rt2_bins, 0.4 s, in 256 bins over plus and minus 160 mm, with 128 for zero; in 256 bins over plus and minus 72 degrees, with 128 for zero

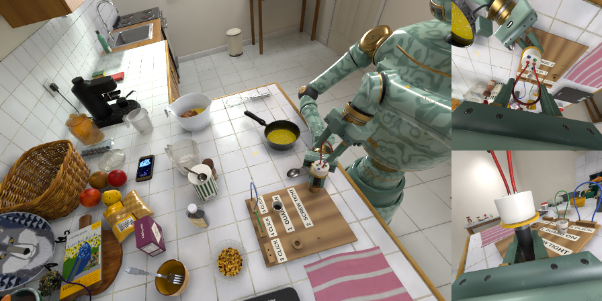R 467 126 75, 57 82 0, 82 -57 0, 23. L 459 111 226, 45 1 -89, -6 100 -1, 49. Base. Camera 761 453 736, -3 -66 -75, -96 22 -16

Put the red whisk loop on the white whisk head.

0 128 128 128 128 128 128 255 128 128 135 128 128 128 163 128 128 128
